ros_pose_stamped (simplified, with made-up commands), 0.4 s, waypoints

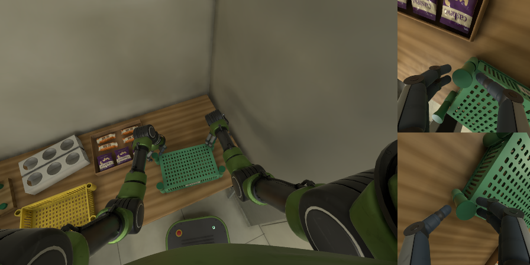R 566 -156 101, -19 19 -96, -69 67 27, 46, tips 0 -32 145, 12 31 146, -12 31 147. L 522 172 102, -16 27 -95, 46 -83 -32, 45, tips 0 31 145, 12 -31 147, -12 -31 147. Base. Camera 101 -10 1021, 50 -7 -86, -14 -99 0
right_pose: {position: {x: 0.5655, y: -0.1563, z: 0.1007}, orientation: {x: 0.385, y: -0.913, z: -0.125, w: 0.053}}
right_gripper: {position: 0.0457}
right_thumb: {thumb_x: 0.0000, thumb_y: -0.0319, thumb_z: 0.1454}
right_index: {index_x: 0.0115, index_y: 0.0306, index_z: 0.1461}
right_middle: {middle_x: -0.0115, middle_y: 0.0310, middle_z: 0.1468}
left_pose: {position: {x: 0.5217, y: 0.1717, z: 0.1022}, orientation: {x: -0.955, y: -0.249, z: 0.043, w: 0.154}}
left_gripper: {position: 0.0452}
left_thumb: {thumb_x: 0.0000, thumb_y: 0.0314, thumb_z: 0.1453}
left_index: {index_x: 0.0115, index_y: -0.0309, index_z: 0.1465}
left_middle: {middle_x: -0.0115, middle_y: -0.0308, middle_z: 0.1466}
base: {forward: 0.0000, left: 0.0000, turn_left: 0.000}

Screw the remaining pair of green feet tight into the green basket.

right_pose: {position: {x: 0.5672, y: -0.1567, z: 0.1012}, orientation: {x: 0.649, y: -0.750, z: -0.101, w: 0.085}}
right_gripper: {position: 0.0453}
right_thumb: {thumb_x: 0.0000, thumb_y: -0.0313, thumb_z: 0.1457}
right_index: {index_x: 0.0115, index_y: 0.0316, index_z: 0.1460}
right_middle: {middle_x: -0.0115, middle_y: 0.0306, middle_z: 0.1468}
left_pose: {position: {x: 0.5241, y: 0.1713, z: 0.1025}, orientation: {x: -0.832, y: -0.532, z: 0.083, w: 0.132}}
left_gripper: {position: 0.0453}
left_thumb: {thumb_x: 0.0000, thumb_y: 0.0317, thumb_z: 0.1454}
left_index: {index_x: 0.0115, index_y: -0.0310, index_z: 0.1464}
left_middle: {middle_x: -0.0115, middle_y: -0.0312, middle_z: 0.1469}
base: {forward: 0.0000, left: -0.0001, turn_left: 0.000}
